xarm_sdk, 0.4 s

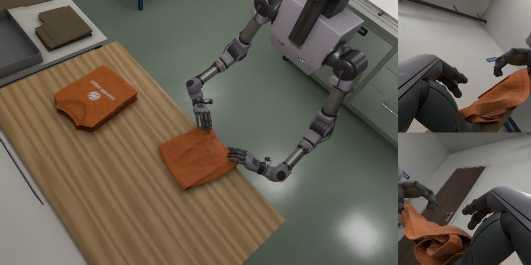R 395 -94 32, 44 75 -50, 25 43 87, 70, tips 16 6 125, 26 102 126, 5 81 125, -14 84 122, -36 87 109. L 396 109 32, 44 -75 -50, -25 43 -87, 58, tips 15 -16 124, 25 -99 126, 5 -79 125, -14 -85 122, -39 -99 105. Base. Camera 1163 404 1362, -45 -31 -84, -74 65 16
right.set_servo_cartesian([394.7, -93.9, 31.6, 120.0, 0.1, 149.8])
right.set_gripper_position(624)
right.move_thumb(15.5, 6.0, 124.5)
right.move_index(25.5, 101.8, 125.6)
right.move_middle(5.0, 81.2, 125.4)
right.move_ring(-14.1, 83.9, 121.8)
right.move_little(-36.5, 87.2, 109.1)
left.set_servo_cartesian([396.2, 109.2, 31.9, -119.9, 0.3, -150.0])
left.set_gripper_position(516)
left.move_thumb(14.9, -16.1, 124.1)
left.move_index(25.3, -99.4, 126.3)
left.move_middle(5.0, -79.3, 125.0)
left.move_ring(-14.1, -84.5, 121.8)
left.move_little(-39.0, -98.8, 105.0)
base.move(0.0, 0.0, 0.0)

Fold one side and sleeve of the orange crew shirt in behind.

right.set_servo_cartesian([393.4, -96.1, 35.4, 120.0, 0.1, 149.8])
right.set_gripper_position(542)
right.move_thumb(15.3, 12.2, 124.5)
right.move_index(25.8, 103.8, 125.5)
right.move_middle(5.0, 73.0, 125.4)
right.move_ring(-13.8, 75.9, 121.8)
right.move_little(-34.9, 81.2, 109.8)
left.set_servo_cartesian([395.0, 111.7, 35.7, -119.8, 0.3, -150.0])
left.set_gripper_position(462)
left.move_thumb(14.9, -19.2, 124.1)
left.move_index(25.8, -103.8, 124.4)
left.move_middle(5.0, -71.1, 125.0)
left.move_ring(-13.9, -76.6, 121.9)
left.move_little(-39.7, -100.3, 104.6)
